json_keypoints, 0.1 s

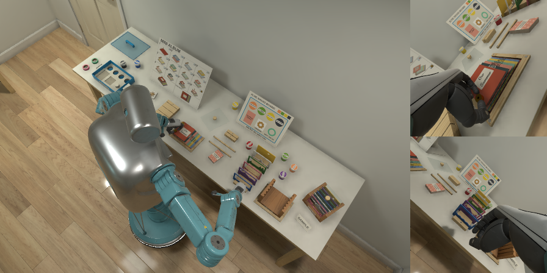R 328 -361 972, 0 0 -100, 95 30 0, 11, tips 15 33 125, 22 60 126, 4 60 125. L 307 196 830, 0 -1 -100, -100 9 0, 10, tips 18 -29 106, 18 -64 108, 6 -43 74. Base. Camera -90 -664 2438, 28 40 -87, 82 -57 1
{"right": {"points": [328.5, -361.3, 1091.9, 313.4, -365.8, 971.9, 343.3, -356.3, 971.9], "thumb": [14.9, 33.4, 124.5], "index": [21.5, 59.8, 125.9], "middle": [4.2, 59.9, 125.4]}, "left": {"points": [307.4, 197.5, 949.7, 292.5, 197.6, 829.7, 321.9, 195.0, 829.7], "thumb": [17.9, -29.2, 106.4], "index": [17.9, -64.2, 107.8], "middle": [6.0, -43.3, 73.8]}, "base": [0.0, 0.0, 0.000]}

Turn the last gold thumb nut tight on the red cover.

{"right": {"points": [328.8, -361.4, 1091.7, 313.6, -366.0, 971.7, 343.6, -356.4, 971.7], "thumb": [15.0, 32.8, 124.5], "index": [21.5, 59.7, 125.9], "middle": [4.3, 59.7, 125.3]}, "left": {"points": [306.0, 197.5, 949.5, 291.9, 191.4, 829.5, 319.6, 202.9, 829.4], "thumb": [17.0, -29.2, 106.4], "index": [17.9, -64.1, 107.8], "middle": [5.8, -43.6, 73.8]}}
